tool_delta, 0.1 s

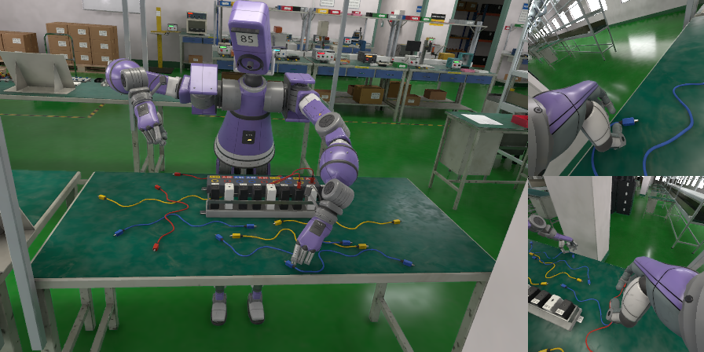R -282 427 1170, 41 90 15, 14 11 -98, 9, tips 18 30 106, 18 64 108, 6 43 74, -10 40 66. L 144 663 922, -22 97 10, 44 0 90, 11, tips 17 -28 106, 18 -65 108, 6 -44 74, -10 -40 66. Base. Camera 692, 3 40 91, 100 -7 0

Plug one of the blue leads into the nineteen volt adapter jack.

R500500500500500500499t500499500i499500500m500500500r500500500 L507498520500500500500i500500500m500500500r500500500 B500500500
